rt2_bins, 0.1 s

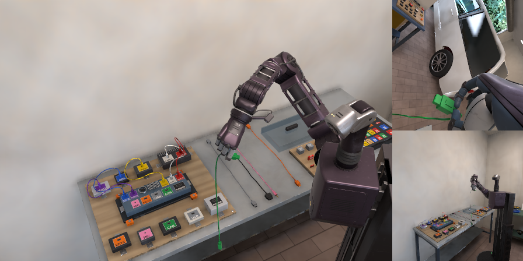R 398 66 540, 35 4 -94, 8 99 8, 0, tips 14 30 91, 18 43 92, 6 38 52, -8 36 47, -18 35 43. Base. Camera 248 821 1311, 23 -72 -65, -97 -25 -6

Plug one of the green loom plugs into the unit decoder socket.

0 136 112 130 128 128 122 254 128 129 128 128 127 128 128 128 128 128 128 128 128 128 128 128 128 128
